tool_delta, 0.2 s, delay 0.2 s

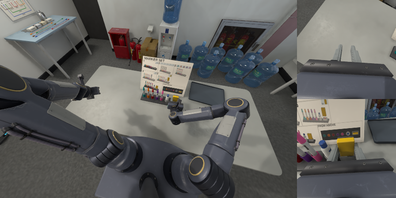R 223 687 462, 22 35 91, 97 0 -23, 44. L -375 556 433, -13 79 60, 98 0 21, 25. Base. Head 14 56. Camera 761, 0 83 56, 100 0 0

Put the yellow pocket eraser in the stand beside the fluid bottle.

R498500500500500500515 L500500500 B500500500 E499500
